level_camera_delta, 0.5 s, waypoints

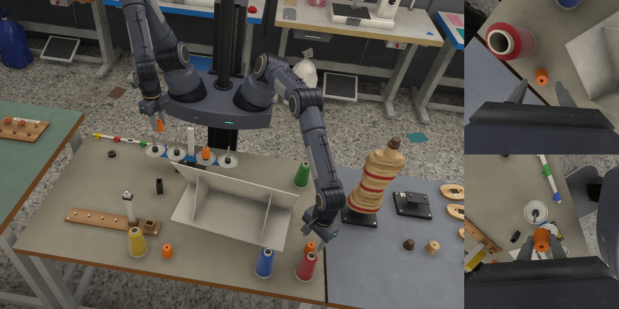R -225 889 1056, 11 99 -7, 54 0 84, 33. L 340 1029 655, 0 100 0, -60 0 80, 58. Base. Camera 1099, 4 70 71, 100 -6 0

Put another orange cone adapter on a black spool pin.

R560510483499460499490 L500500500 B500500500
